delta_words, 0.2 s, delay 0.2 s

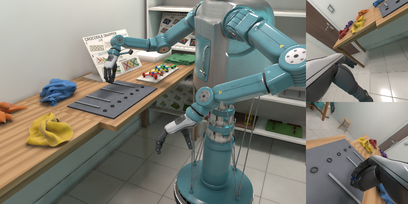R -232 487 1378, 0 100 0, -43 -1 -90, 7, tips 15 36 124, 24 58 126, 7 58 125. L 77 542 801, 0 100 0, 99 0 14, 96, tips 15 12 123, 21 -106 124, 4 -106 125. Base. Camera 569, 0 41 91, 100 0 0

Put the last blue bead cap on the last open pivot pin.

R right 23 away 99 tipaway 0 close 7t501508498i499496498m500497499 L right 0 B500500500
